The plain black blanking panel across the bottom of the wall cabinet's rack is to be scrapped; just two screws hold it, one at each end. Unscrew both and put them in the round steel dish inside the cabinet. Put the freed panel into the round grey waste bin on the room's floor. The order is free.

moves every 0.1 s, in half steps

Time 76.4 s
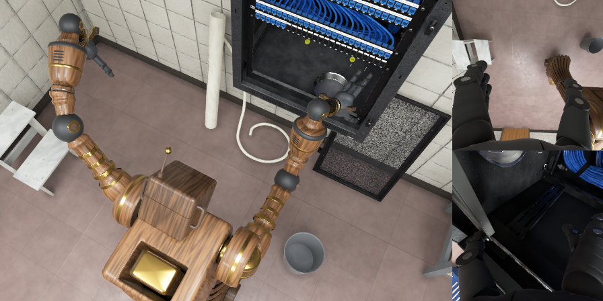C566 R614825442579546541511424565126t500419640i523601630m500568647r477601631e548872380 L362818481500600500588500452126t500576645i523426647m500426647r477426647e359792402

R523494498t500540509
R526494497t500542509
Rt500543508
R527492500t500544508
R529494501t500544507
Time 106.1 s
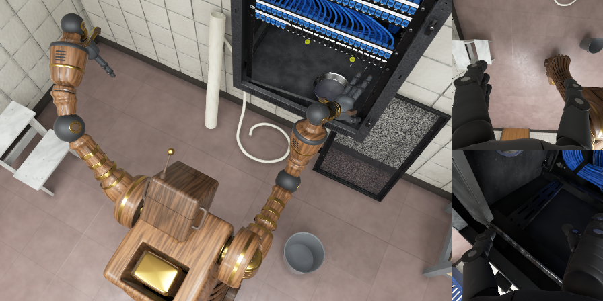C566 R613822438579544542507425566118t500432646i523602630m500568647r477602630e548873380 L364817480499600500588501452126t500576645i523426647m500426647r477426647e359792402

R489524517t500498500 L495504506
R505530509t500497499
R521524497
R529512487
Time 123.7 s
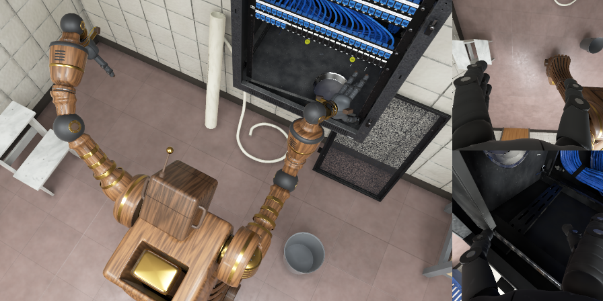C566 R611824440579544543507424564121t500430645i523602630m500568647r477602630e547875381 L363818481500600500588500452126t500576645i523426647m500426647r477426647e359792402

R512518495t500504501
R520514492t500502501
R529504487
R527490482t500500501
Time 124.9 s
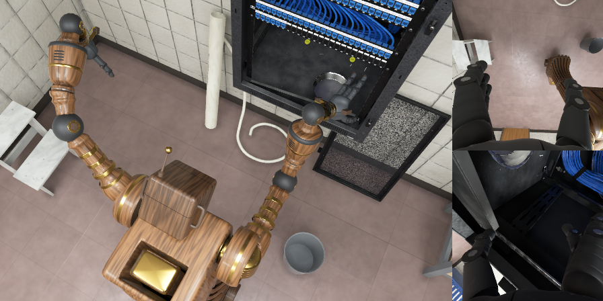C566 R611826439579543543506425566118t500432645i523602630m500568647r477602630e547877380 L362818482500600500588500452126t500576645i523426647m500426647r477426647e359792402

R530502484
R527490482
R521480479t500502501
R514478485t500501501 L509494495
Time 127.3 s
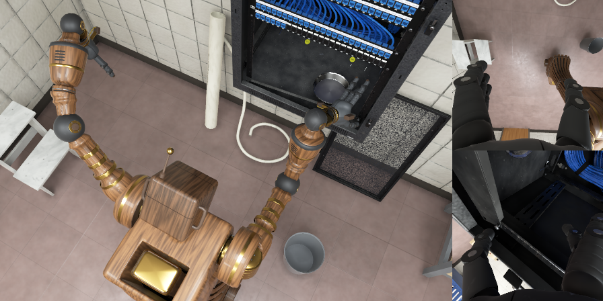C566 R612825434579543543505424565120t500431645i523602630m500568647r477602630e549878379 L363817481500600500588500452126t500576645i523426647m500426647r477426647e359792402

R499500502
hold
hold
hold
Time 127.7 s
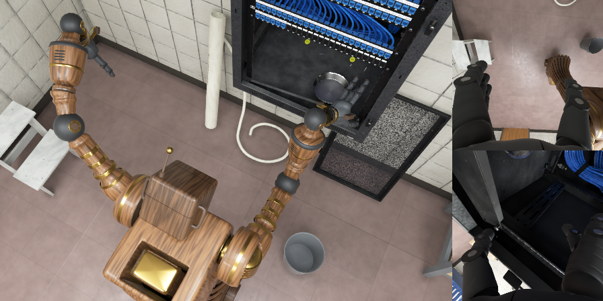C566 R612825435579543543505424565120t500431645i523602630m500568647r477602630e549878379 L363818481500600500588500452126t500576645i523426647m500426647r477426647e359792402

R501490516
R499482533
R494496526
R493514514
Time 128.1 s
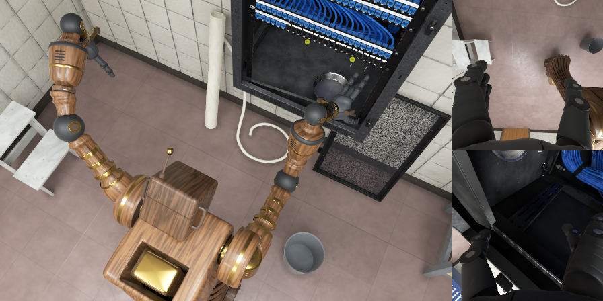C566 R612823438579543543506425566125t500425643i523602630m500568647r477602630e547875380 L363818481500600500588500452126t500576645i523426647m500426647r477426647e359792402

R505524507t500507502
R519520498t500507502
R526506488
R524492483t500507502
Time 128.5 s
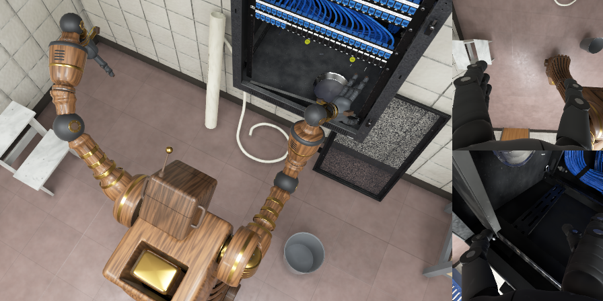C566 R613827439579544543506425565123t500427644i523602630m500568647r477602630e548878379 L363818482500600500588500452126t500576645i523426647m500426647r477426647e359792402

R512478481
R495470487t500510503 L498498495
R484476505t500511503
R480488523t500510503
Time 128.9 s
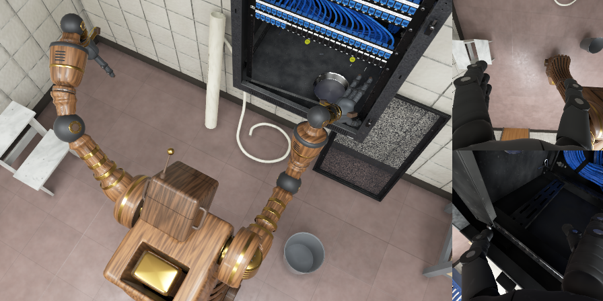C566 R614823436579543543506424565122t500429644i523602630m500568647r477602630e549875379 L363817480499600500588501452126t500576645i523426647m500426647r477426647e359792402

R483508525t500509503
R495524515
R511528505t500507502
R521522497 L508498502
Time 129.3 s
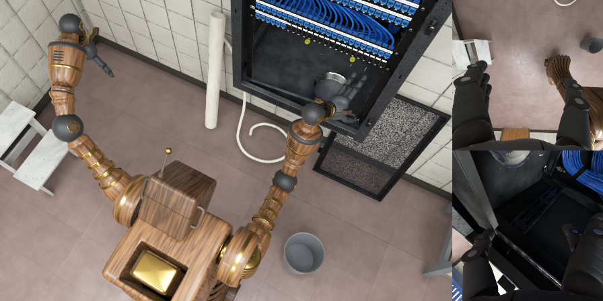C566 R611825439579544543506425566118t500433646i523602630m500568647r477602630e547876380 L362818481500600500588500452126t500576645i523426647m500426647r477426647e359792402

R528510489t500505501 L506498501
R532500485t500503501
R529490483t500501501
R522482482t500500501
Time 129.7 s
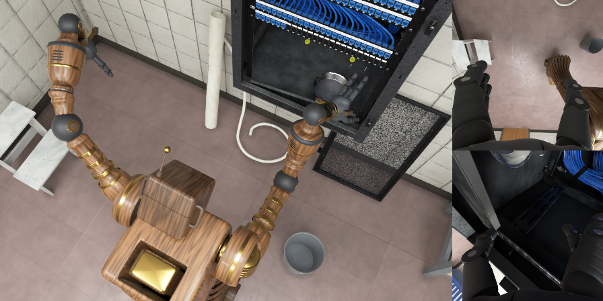C566 R611825439578545543508424565116t500434646i523602630m500568647r477602630e548876380 L361819482500600500588500452126t500576645i523426647m500426647r477426647e359792402

R513482491t500499500 L511492492
R507484499
R501498498 L503494490
R499510497
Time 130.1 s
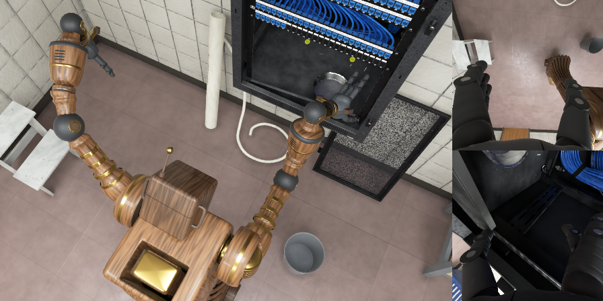C566 R611824440579544543508424564121t500429645i523602630m500568647r477602630e547875381 L363818481500600500588500452126t500576645i523426647m500426647r477426647e359792402

R507516495
R517518493 L502500501
R526510488
R532498485t500499500
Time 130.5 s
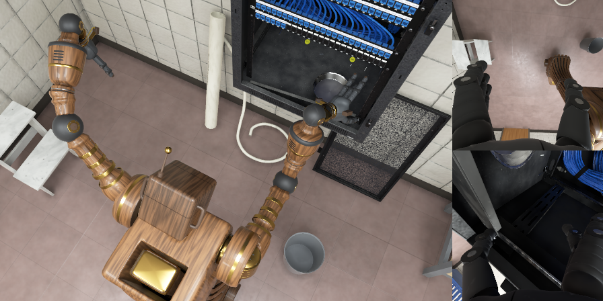C566 R612827439579544543507424565118t500432645i523602630m500568647r477602630e548877380 L362818481500600500588500452126t500576645i523426647m500426647r477426647e359792402

R525484481
R512472479
R497470492
R485484513t500511504 L496498494
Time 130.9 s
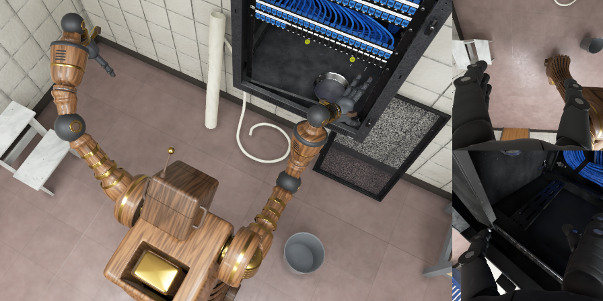C566 R614823437579543543507424565125t500425643i523602630m500568647r477602630e549875380 L364817481499600500588501452126t500576645i523426647m500426647r477426647e360792402

R483506521t500510503
R488522519t500510503
R505526509t500510503
R522522495
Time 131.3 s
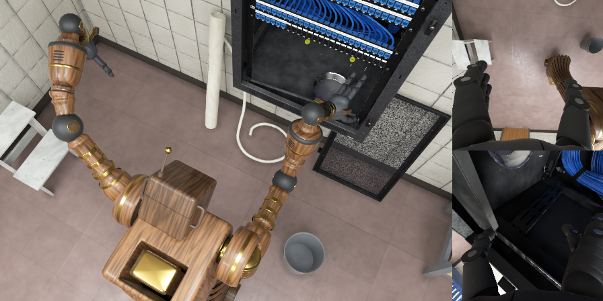C566 R611825440579543543506425566119t500432645i523602630m500568647r477602630e547877380 L362818481500600500588500452126t500576645i523426647m500426647r477426647e359792402

R528508485t500504501
R529496483
R522482482t500503501
R514474480t500503501
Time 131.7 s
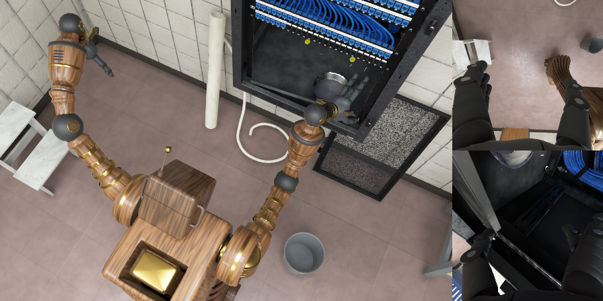C566 R612826439578545543508424565120t500431645i523602630m500568647r477602630e548877379 L362819482500600500588500452126t500576645i523426647m500426647r477426647e359792402

R509474487
R504482497
R500498500
R499510497
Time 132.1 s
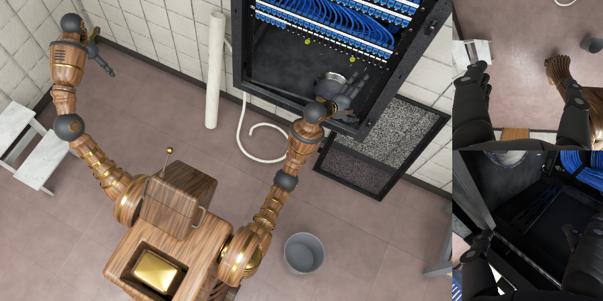C566 R611824439579544543508423564121t500429645i523602630m500568647r477602630e547875381 L363818481500600500588500452126t500576645i523426647m500426647r477426647e359792402

R506516496t500506502
R516518495
R525510490t500502501
R530498484t500501501
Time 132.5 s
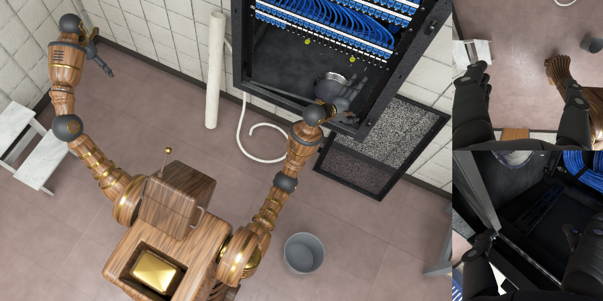C566 R611827439579544543507424565118t500433646i523602630m500568647r477602630e548878380 L362818481500600500588500452126t500576645i523426647m500426647r477426647e359792402

R525484481t500501501
R514474476
R503480470t500505501
R499490466
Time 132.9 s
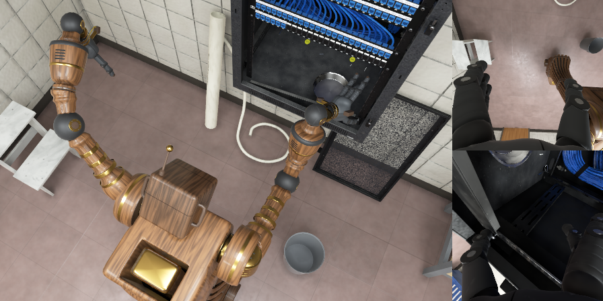C566 R612825438579544543508423564124t500426644i523602630m500568647r477602630e549877379 L363819482500600499588500452126t500576645i523426647m500426647r477426647e359792402

R499498475t500508502
Rt500502501
Rt500499500 L499504506
Rt500498499
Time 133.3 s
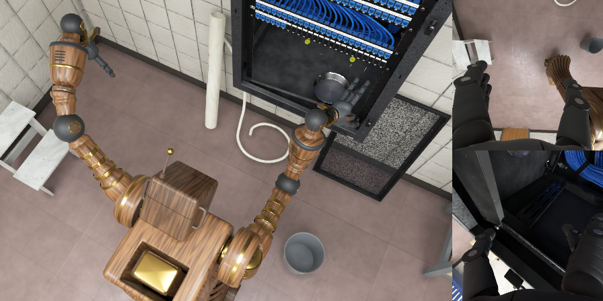C566 R612825434579543543506424565118t500433646i523602630m500568647r477602630e549878379 L363818481499600500588500452126t500576645i523426647m500426647r477426647e359792402

Rt500498499
hold
R502496492
R501496494
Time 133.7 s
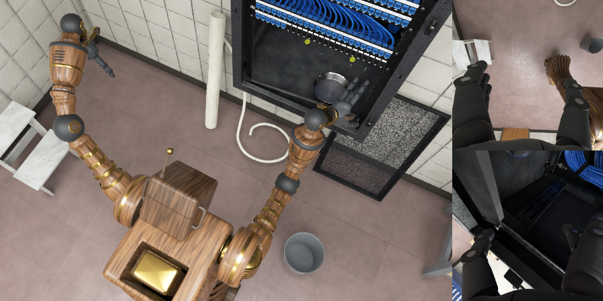C566 R612825434579543543505424565120t500431645i523602630m500568647r477602630e549878379 L363818481500600500588500452126t500576645i523426647m500426647r477426647e359792402

hold
hold
hold
R499498497
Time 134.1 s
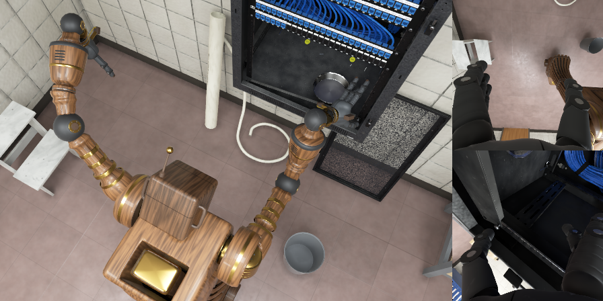C566 R612825434579543543505425565120t500431645i523602630m500568647r477602630e549878379 L363818481500600500588500452126t500576645i523426647m500426647r477426647e359792402

R500498500
R498490517
R498484530
R497496525
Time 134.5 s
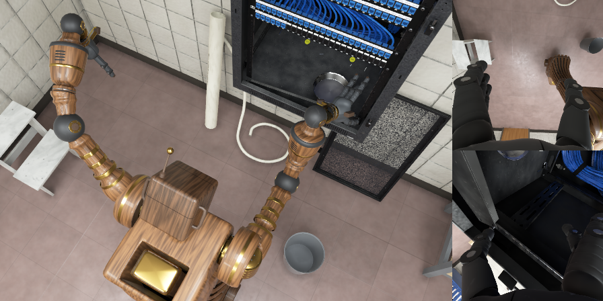C566 R612823437579543543505425566122t500428644i523602630m500568647r477602630e548875380 L363818481500600500588500452126t500576645i523426647m500426647r477426647e359792402

R496514513
R505524503t500504501
R518520495t500504502
R525508490
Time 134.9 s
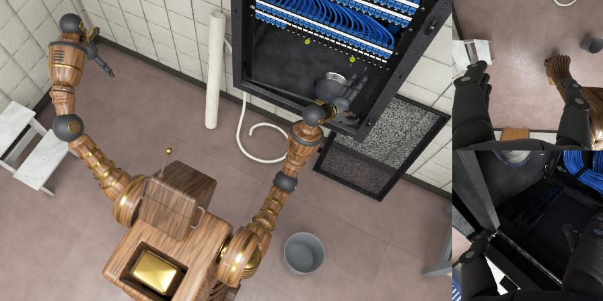C566 R611826438579544543506425566123t500428644i523602630m500568647r477602630e547877380 L362818481500600500588500452126t500576645i523426647m500426647r477426647e359792402

R527496486t500505502
R513484487t500507503
R497480492t500509503 L501498498
R487482509 L497500501
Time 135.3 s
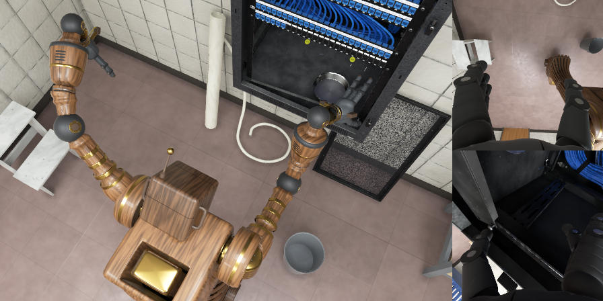C566 R614824435579543543506425565122t500429645i523602630m500568647r477602630e550876379 L363818481499600500588500452126t500576645i523426647m500426647r477426647e359792402

R483492521t500507502
R486508520
R494524513
R507528504t500504501
